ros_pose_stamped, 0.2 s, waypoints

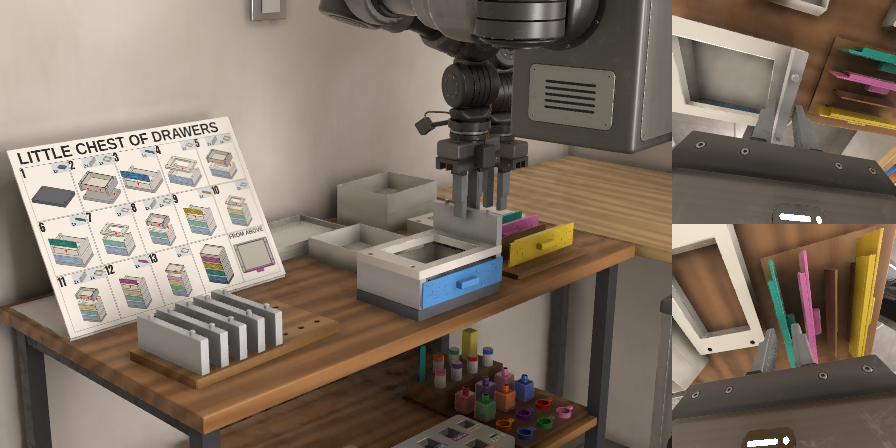R 448 -274 871, 0 0 -100, -100 6 0, 21. L 373 -77 912, 0 0 -100, -7 -100 0, 24. Camera -587 1286 1361, 65 -71 -28, -74 -68 0
right_pose: {position: {x: 0.4483, y: -0.2736, z: 0.8706}, orientation: {x: 0.687, y: -0.727, z: 0.000, w: 0.001}}
right_gripper: {position: 0.0208}
left_pose: {position: {x: 0.3729, y: -0.0766, z: 0.9123}, orientation: {x: 0.999, y: -0.038, z: 0.000, w: 0.002}}
left_gripper: {position: 0.0238}

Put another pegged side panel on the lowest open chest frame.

right_pose: {position: {x: 0.4481, y: -0.2733, z: 0.8710}, orientation: {x: 0.687, y: -0.727, z: 0.000, w: 0.001}}
left_pose: {position: {x: 0.3765, y: -0.0584, z: 0.9433}, orientation: {x: 0.999, y: -0.037, z: -0.001, w: 0.002}}
